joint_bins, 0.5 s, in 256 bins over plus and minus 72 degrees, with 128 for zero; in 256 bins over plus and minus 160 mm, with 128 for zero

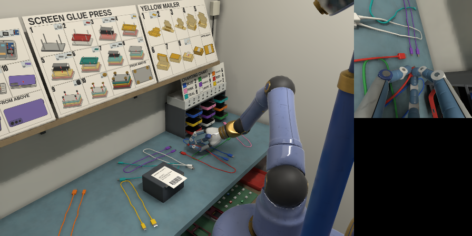R joints 61 55 18 94 72 49 -80, 585 -260 39, 77 44 -47, 63 -64 44, 4, tips 0 -12 147, 4 2 142, -9 9 146. Torso joints 460. Base. Camera -129 665 759, 59 -67 -45, -75 -66 0

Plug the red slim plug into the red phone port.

136 115 131 145 140 122 123 0 128 128 128 128 128 128 128 128 128 128 128 128 128
